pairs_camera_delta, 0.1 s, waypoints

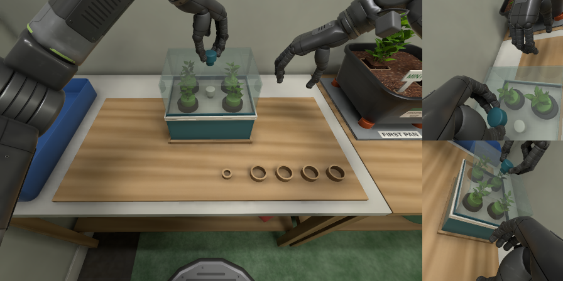R 218 -157 475, 0 62 79, -92 -30 24, 58, tips 15 10 125, 21 83 126, 4 83 126, -13 84 122, -27 86 109. L -3 -211 441, 0 61 79, -70 56 -44, 25, tips 15 -26 124, 24 -66 125, 6 -66 125, -10 -43 56, -22 -42 51. Base. Head 0 41. Camera 1245, 0 -61 -79

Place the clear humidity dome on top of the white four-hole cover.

R: position x=+1 y=+0 z=+0 rotation rx=+0.1 ry=-0.3 rz=+0.3 grip=-1 thumb thumb_x=+0 thumb_y=+0 thumb_z=+0 index index_x=+0 index_y=+0 index_z=+0 ring ring_x=+0 ring_y=+0 ring_z=+0 little little_x=-1 little_y=-1 little_z=+0 | L: position x=+0 y=+0 z=+0 rotation rx=-0.2 ry=-0.2 rz=+0.2 grip=+7 thumb thumb_x=+0 thumb_y=+4 thumb_z=+0 index index_x=+0 index_y=-4 index_z=+0 middle middle_x=+0 middle_y=-4 middle_z=+0 ring ring_x=+0 ring_y=+0 ring_z=+0 little little_x=+1 little_y=+0 little_z=+1 | base forward=+0 left=+0 turn_left=+0.0 | head pan=-0.3 tilt=-0.2
